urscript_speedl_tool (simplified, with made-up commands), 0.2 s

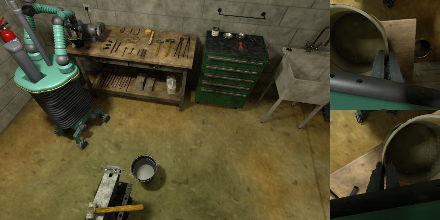R -920 1115 1852, 1 100 -1, -89 1 46, 7. L -1047 1115 1919, 0 100 0, -88 0 47, 6. Base. Camera 1467, 1 79 61, 100 -1 0

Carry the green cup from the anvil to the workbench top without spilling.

right: speedl(in_tool([0.000, 0.000, 0.000, 0.00, 0.00, 0.00]), a=5)
right: rq_move(255)
left: speedl(in_tool([0.000, 0.000, 0.000, 0.00, 0.00, 0.00]), a=5)
left: rq_move(255)
set_base([0.000, 0.002, 0.00])
